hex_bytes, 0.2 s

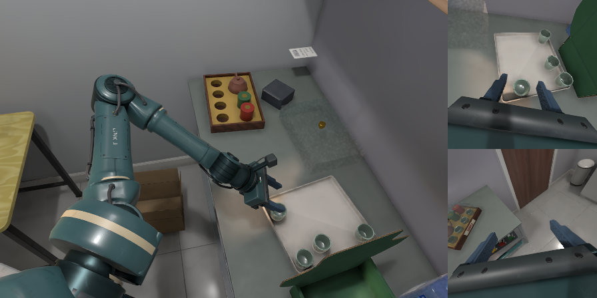R 22 546 -492, 74 63 -23, -30 -1 -95, 110. L 169 714 385, 73 68 0, -1 1 -100, 62. Base. Camera 1479, 2 79 61, 100 -2 0

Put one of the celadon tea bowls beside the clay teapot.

8008008008008008000007E98358257EC80181270A800800800
